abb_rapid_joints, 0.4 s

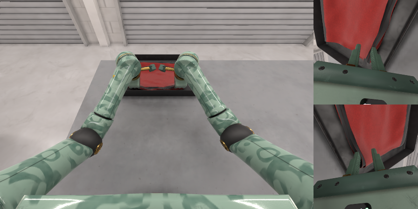R joints 49 4 -31 84 42 -108 -25, 635 -105 862, 52 1 -85, 85 1 52, 29. L joints 46 -2 -25 84 36 -109 -30, 634 100 863, 52 0 -85, -85 0 -52, 26. Torso joints 287. Base. Head 0 54. Camera 160 0 1312, 58 0 -81, 0 -100 0
T_ROB_R: MoveAbsJ [48.6,4.3,-31.4,84.4,42.4,-107.6,-25.5], vmax, fine, tool0;
T_ROB_R: g_MoveTo 29.2;
T_ROB_L: MoveAbsJ [46.1,-1.7,-24.8,84.1,35.8,-108.9,-30.0], vmax, fine, tool0;
T_ROB_L: g_MoveTo 26.2;
Set_torso [287.1];
Set_base [0.0,0.0,0.0];
Set_head [-0.1,54.3];

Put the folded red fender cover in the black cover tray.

T_ROB_R: MoveAbsJ [48.4,2.4,-28.2,90.2,46.6,-118.6,-22.0], vmax, fine, tool0;
T_ROB_L: MoveAbsJ [46.2,-4.6,-21.3,89.4,39.0,-120.1,-27.5], vmax, fine, tool0;
T_ROB_L: g_MoveTo 27.6;
Set_base [0.1,0.2,0.0];
Set_head [0.1,54.3];
